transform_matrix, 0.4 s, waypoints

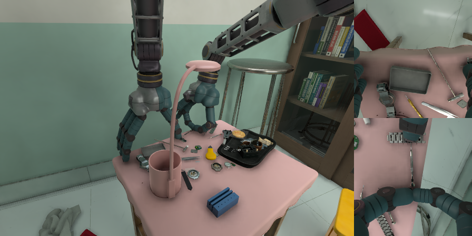R 874 -190 1, -2 21 -98, 93 37 6, 0, tips 0 -13 205, 37 145 221, 0 8 209, -37 146 221. L 815 26 29, 2 2 -100, 15 -99 -2, 202, tips 0 119 232, 37 -117 235, 0 -117 234, -37 -117 235. Camera 225 159 444, 82 -33 -46, -37 -93 1
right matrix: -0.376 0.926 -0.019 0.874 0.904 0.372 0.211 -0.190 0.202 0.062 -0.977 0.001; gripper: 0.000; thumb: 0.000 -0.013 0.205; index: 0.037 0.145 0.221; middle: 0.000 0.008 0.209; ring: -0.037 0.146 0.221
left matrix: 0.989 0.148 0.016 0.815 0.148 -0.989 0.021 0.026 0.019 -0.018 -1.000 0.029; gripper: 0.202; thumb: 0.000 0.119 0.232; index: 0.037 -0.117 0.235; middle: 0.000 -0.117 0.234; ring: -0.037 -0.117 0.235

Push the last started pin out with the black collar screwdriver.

right matrix: -0.377 0.926 -0.018 0.873 0.903 0.372 0.213 -0.186 0.204 0.065 -0.977 -0.001; thumb: 0.000 0.002 0.197; index: 0.037 0.129 0.231; middle: 0.000 -0.018 0.191; ring: -0.037 0.128 0.230
left matrix: 0.989 0.147 0.007 0.809 0.147 -0.989 0.024 0.028 0.011 -0.023 -1.000 0.022; gripper: 0.193; thumb: 0.000 0.107 0.236; index: 0.037 -0.117 0.234; middle: 0.000 -0.116 0.234; ring: -0.037 -0.116 0.234
